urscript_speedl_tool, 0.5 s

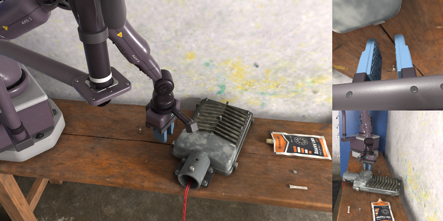R -5 647 617, 0 100 0, -55 0 -84, 22. Camera 695, 0 67 74, 100 0 0

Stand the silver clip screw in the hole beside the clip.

speedl(in_tool([0.014, -0.001, -0.023, 0.00, 0.00, 1.33]), a=5)
rq_move(195)
